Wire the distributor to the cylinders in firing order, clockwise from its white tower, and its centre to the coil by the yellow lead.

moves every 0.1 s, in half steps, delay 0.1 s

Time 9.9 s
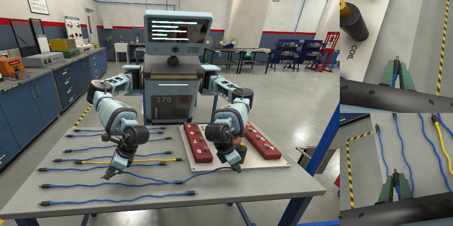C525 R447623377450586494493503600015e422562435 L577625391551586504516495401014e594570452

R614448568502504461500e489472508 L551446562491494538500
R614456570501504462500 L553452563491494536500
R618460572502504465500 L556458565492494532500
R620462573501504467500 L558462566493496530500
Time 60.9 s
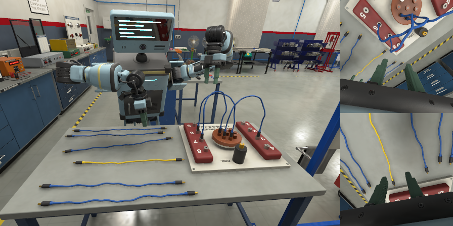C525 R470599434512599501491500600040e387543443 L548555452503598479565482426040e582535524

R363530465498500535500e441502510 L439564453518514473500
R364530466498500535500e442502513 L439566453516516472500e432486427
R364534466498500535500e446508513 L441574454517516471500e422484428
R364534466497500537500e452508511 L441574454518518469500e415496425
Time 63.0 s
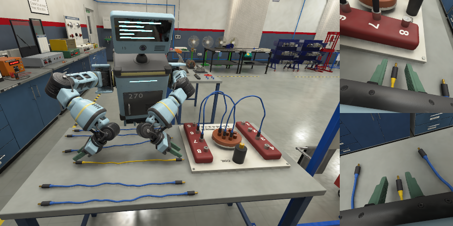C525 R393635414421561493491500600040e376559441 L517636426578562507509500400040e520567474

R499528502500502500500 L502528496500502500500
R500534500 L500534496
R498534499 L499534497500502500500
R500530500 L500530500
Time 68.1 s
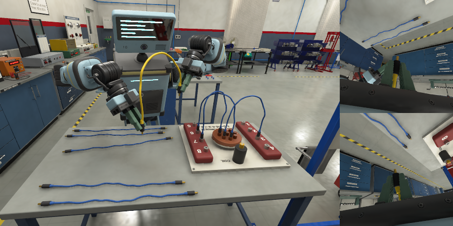C525 R480573382556578473544500590014e391546440 L511553420463579451579500439014e573539509

B502523564
B502525570
B502525573
B502525573
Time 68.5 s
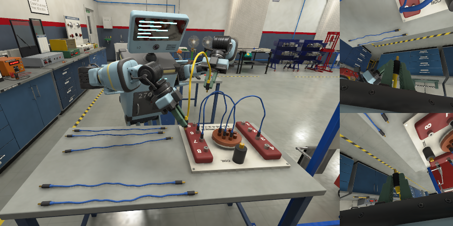C525 R523573394560579484525500597014e422546434 L546554438473579445590500456014e589539534

B502524568
B501521559
B501517549
B501512537
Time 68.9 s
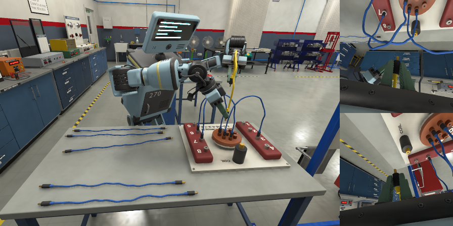C525 R565573415561579497505500600014e456546433 L578553462484579441597500475014e599539566

B501508523
hold
hold
hold
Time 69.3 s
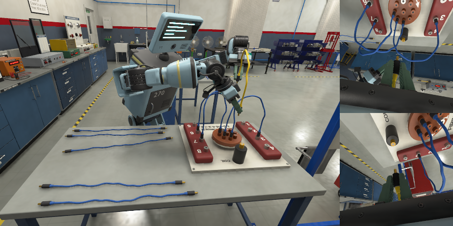C525 R578573425561579501497500600014e469546435 L588553474489579439598500482014e602539578

hold
hold
hold
L500500500
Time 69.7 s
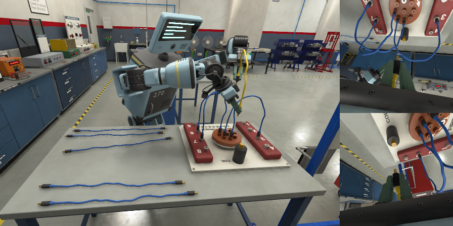C525 R577573424562579501498500600014e468546434 L587553473489579440598500482014e602539577

hold
hold
hold
R500510500 L500534500
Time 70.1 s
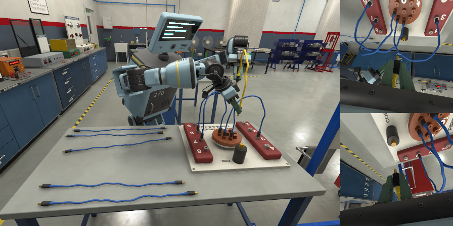C525 R578573424562579501498500600014e469546435 L588553473489579440598500482014e602539577

R500522500 L500572500
R502536501 L501604498
R504540500 L500616496e517546515
R506548501 L498628495
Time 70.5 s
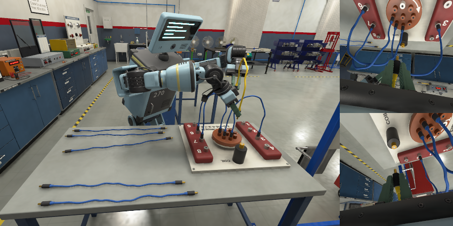C525 R578578425562579501498500600014e468548434 L587570473489579440598500482014e604545579

R511552501 L497628492
R518564500 L497632487500498500500e510558494
R529570501 L496628482e505550487
R538578501 L494614477e500546478
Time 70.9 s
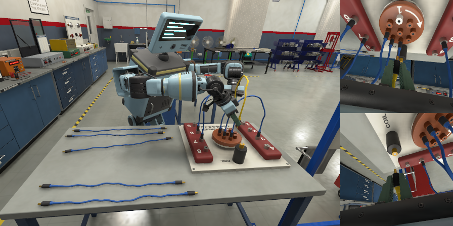C525 R580588425562579501498500600014e470554433 L587594471489579440598500482014e607557580

R544580502 L494596472e497544471
R542568501 L496570473e495534475
R533546501 L497544480e495520479
R518522500 L498520490
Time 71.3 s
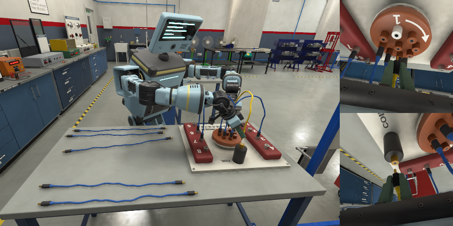C525 R590605425562579501498500600014e479562436 L586616465489579439598500482014e607566575

hold
hold
hold
hold
hold
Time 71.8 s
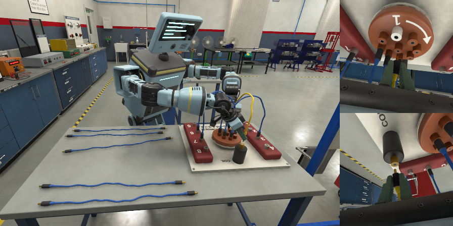C525 R591607425562579501498500600014e481564437 L586618464489579439598500483014e606567573

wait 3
R499504502 L498506499
R499508502 L497512501
R499510502 L497514501
R499506502 L500510500
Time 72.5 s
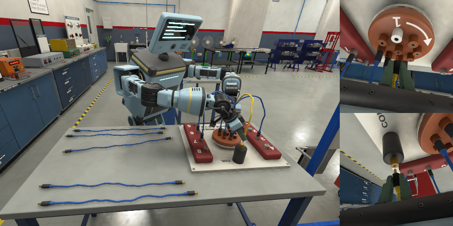C525 R591608425562579501498500600014e481564437 L585619464489579439598500482014e606568573

hold
hold
hold
R500506500 L498504499
R500510500 L498510499
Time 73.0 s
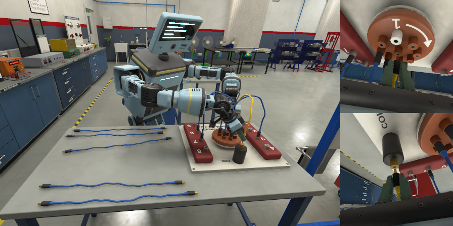C525 R591609425562579501498500600014e481565437 L585620464489579439598500483014e606569573

R500512500 L498514499
R500512500 L500514500
R500520500499500502500 L500518500
R500530500e505506503 L500526500503500499500
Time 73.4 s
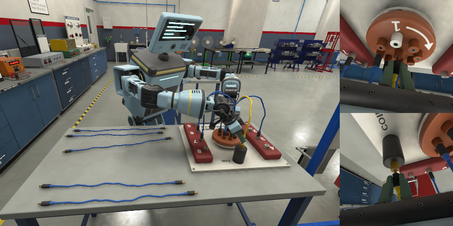C525 R591611425562579501498500600014e481566437 L585623464489578439598500482014e606570573

R500540500500500504500 L500532500
R500542500501500507500 L500534500504500500500
R500544500 L500534500506500501500
hold
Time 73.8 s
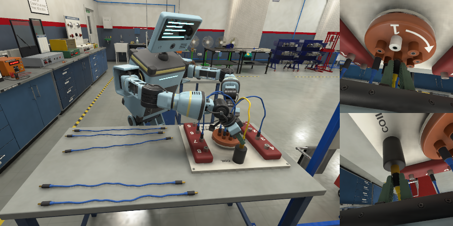C525 R591614425562578500498501600014e481567438 L585624464490578438598499483014e606571573

hold
L500538500
L500544500509500500500
L500540500
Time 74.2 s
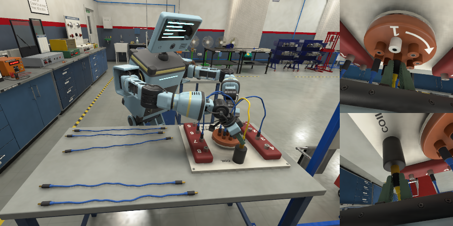C525 R591614425562578500499501600014e481567437 L585625464490578438599499483015e606572572

L500538500
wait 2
R500524500501498507500 L500526500
R500512500502498505500 L500516500506502501500
R500504500 L500506500
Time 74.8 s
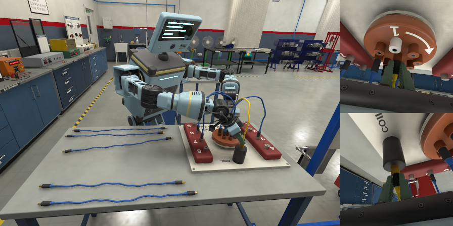C525 R591614425562578500498501600014e481567437 L585625464490578438599499483014e606572573

R500496500501500503500 L500498500504500502500
L500498500502500501500
hold
hold
R498496499501500498510 L500498500500500500510
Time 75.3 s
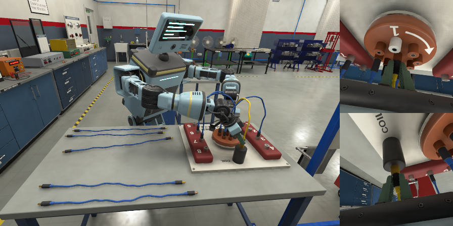C525 R591614425561579501498500600014e481567437 L585625464489579439598500482014e606572573

R498498499 L500500500
hold
hold
hold
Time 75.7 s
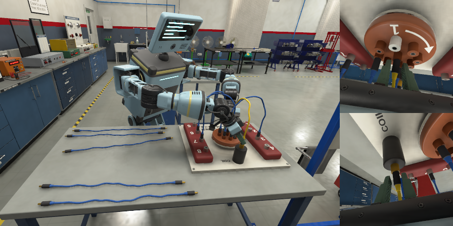C525 R591613425562579502498500600024e481567437 L585625464489579439598500482024e606572573

R498502499 L499500502
R488488501 L501488507e502486505
R478468500 L503472515
R465444498 L504450522
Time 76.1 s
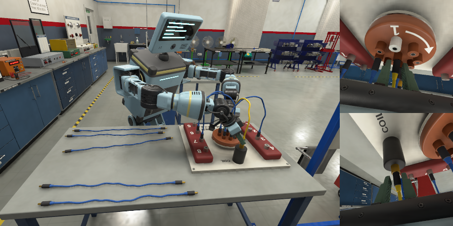C525 R591613425562579502498500600024e480566436 L585625464489579439598500482024e606571573

R458426499e456454482 L504428527
R460412499 L503402524
R466408500 L502388521e501448521
R477414501 L502382517e496440516
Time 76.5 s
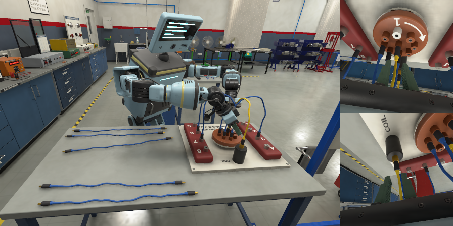C525 R582597425562579501498500600024e471557433 L586609470489579439598500483024e608564579

R485418499 L501380512
R489422499 L501378507
R492426498 L500380504
R496428498e503484508 L501380503e484446492
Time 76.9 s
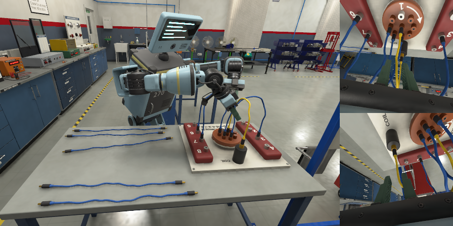C525 R578579425562579502497500600024e468549433 L587583472489579439599500483024e606552581

R498432499500502500500e508464515 L501386503e480446490
R498444499 L499400502e481452485
R500450500 L498420499e483464489
R502478501 L500458500
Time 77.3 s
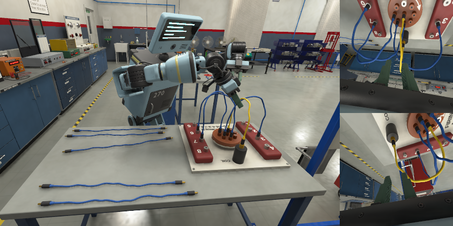C525 R577564425562579501498500600024e469542436 L587558473490579439599500483024e603541579

R501494498 L501488498
hold
hold
hold
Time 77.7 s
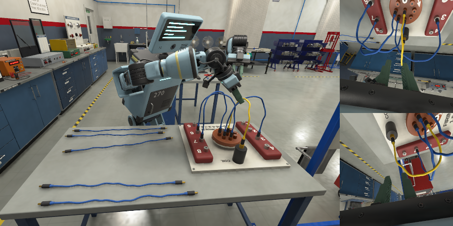C525 R577561425561579501498500600024e470541437 L587553473490579439599500483024e601538577

B502498494
B505495483
B508492470
B510489459
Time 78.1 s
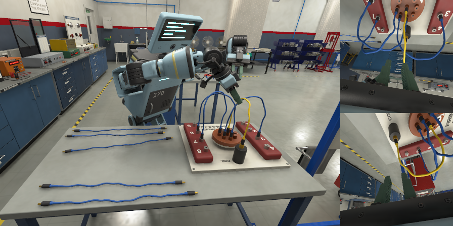C525 R573561420561579499501500600024e467541436 L584553468488579440598500480024e602538574

B513486449
B516483440
B518481433
B518479427
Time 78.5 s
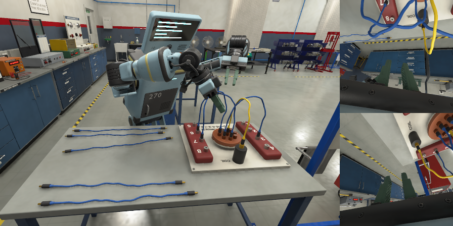C525 R552561400561579491515500599024e448541430 L569553446480579442594500467024e601538546

B519478423
B520478422
B520478423
B519478425
